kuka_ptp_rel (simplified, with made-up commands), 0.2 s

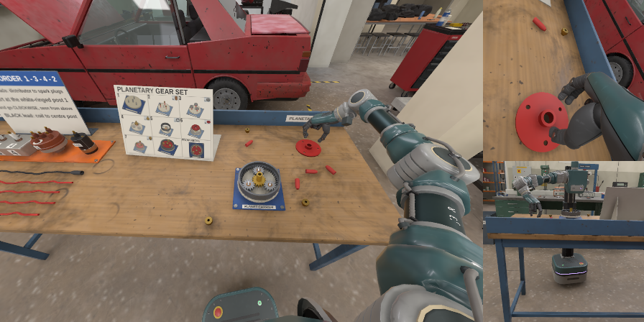R joints 76 54 -72 43 113 -69 -64, 644 -436 912, 1 1 -100, 71 71 1, 47, tips 15 16 124, 24 78 125, 7 78 125, -10 40 66, -21 39 60. Torso joints 671. Base. Head -9 48. Camera 132 -18 1390, 66 -11 -74, -16 -99 0

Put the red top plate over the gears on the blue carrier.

PTP_REL {A1 -1.38, A2 -0.63, A3 0.47, A4 -1.08, A5 0.26, A6 0.76, A7 -1.20}
GRIP(47.1)
